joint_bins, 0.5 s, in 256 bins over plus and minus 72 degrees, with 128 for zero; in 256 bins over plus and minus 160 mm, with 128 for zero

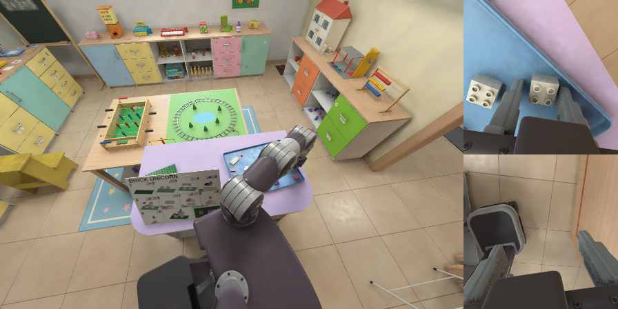R joints 43 19 25 105 0 31 -43, 322 -433 1031, 0 0 -100, 0 -100 0, 94. L joints 19 78 13 54 0 36 5, 531 350 803, -1 0 -100, 41 -91 0, 46. Torso joints 809. Base. Head 65 56. Camera -27 64 1673, 24 51 -83, 91 -42 0

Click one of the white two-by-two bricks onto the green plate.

128 128 128 128 128 128 128 255 128 124 129 131 128 128 128 0 128 128 128 128 128 128
